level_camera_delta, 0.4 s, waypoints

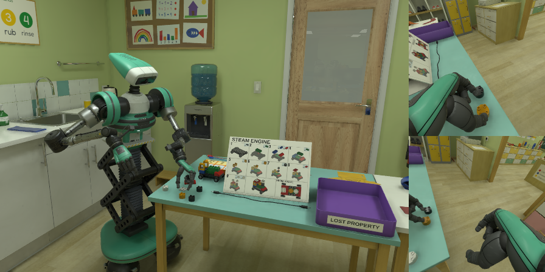R -325 503 1394, 38 91 17, 39 1 -92, 27, tips 15 18 124, 15 76 125, 6 44 74, -10 40 66, -22 39 59. L -99 598 1430, -20 89 -41, -90 0 44, 25, tips 16 -19 124, 15 -74 125, 6 -44 74, -10 -40 66, -22 -39 60. Base. Camera 655, 0 23 97, 100 -1 0

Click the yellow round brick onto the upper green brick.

R500500500500500500501t500500500i500499500m500500500r500500500l501500500 L495539500500501499501t500500500i500500500m500500500r500500500l501499499 B500500500
